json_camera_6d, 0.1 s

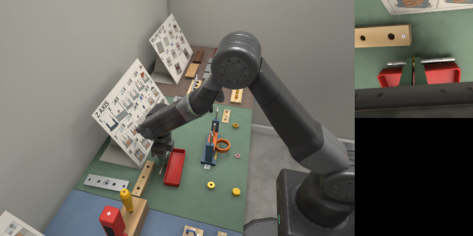R -59 173 961, 0 80 60, 25 -59 77, 2. Base. Camera 811, -2 -74 -67
{"arm": {"position": [-0.059, 0.173, 0.961], "rotation": [-0.968, -0.151, 0.202, 0.252, -0.585, 0.771], "gripper": 0.002}, "base": [0.000, 0.000, 0.000]}

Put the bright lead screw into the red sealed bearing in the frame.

{"arm": {"position": [-0.061, 0.152, 0.979], "rotation": [-0.948, -0.195, 0.252, 0.319, -0.573, 0.755], "gripper": 0.000}, "base": [0.000, 0.000, 0.000]}
